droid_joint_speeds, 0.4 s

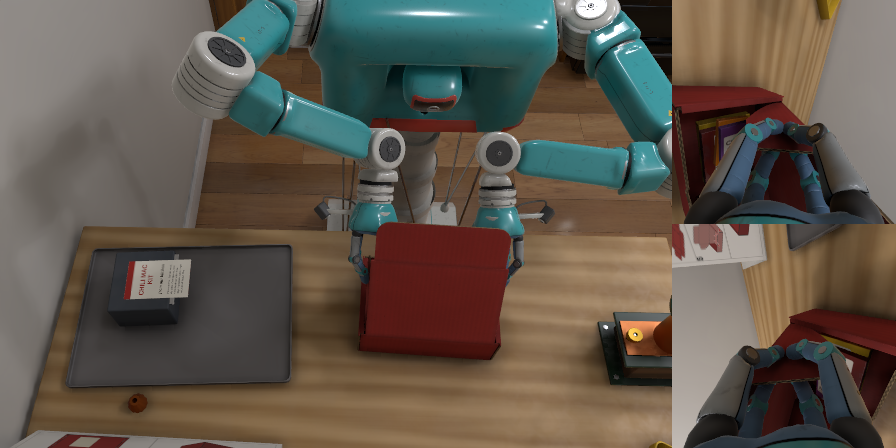R joints 113 43 -108 126 -134 75 173, 490 -110 976, 78 -2 -63, -38 78 -50, 1, tips 0 -9 123, 13 0 120, 0 5 122, -6 0 122. L joints 83 40 -74 123 -143 100 153, 490 103 975, 77 7 -64, 33 81 48, 0, tips 0 8 123, 10 0 124, 0 -6 123, -7 0 123. Torso joints 404. Base. Camera 944 -151 1899, -51 -2 -86, -3 100 0

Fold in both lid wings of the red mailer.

[-0.24, -0.01, 0.06, 0.13, -0.40, 0.28, 0.00, 0.97, 0.003, -0.050, 0.028, 0.029, 0.000, 0.013, 0.000, 0.061, 0.042, -0.066, 0.000, 0.045, -0.04, 0.02, -0.25, 0.18, -0.41, 0.01, 0.02, 1.00, 0.000, 0.000, 0.000, 0.001, 0.003, 0.004, -0.003, 0.001, -0.001, 0.000, 0.003, 0.003, 0.003, 0.000, 0.000, 0.000]
